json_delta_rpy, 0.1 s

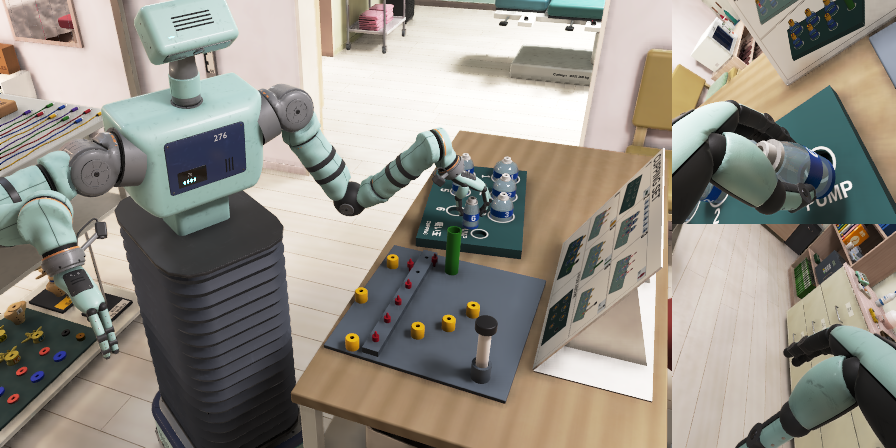R 428 -366 232, 0 0 -100, 100 0 0, 81, tips 13 -10 103, 18 89 104, 3 90 105. L 386 546 91, 2 0 -100, -57 -82 -1, 33, tips 13 -15 104, 20 -61 105, 5 -60 105. Base. Camera 1306 -507 925, -69 48 -53, 59 81 -3

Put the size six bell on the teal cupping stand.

{"left": {"position": {"x": -18.6, "y": 9.3, "z": 0.8}, "rotation": {"roll": 0.3, "pitch": 0.3, "yaw": 2.1}, "grip": 0.23}}
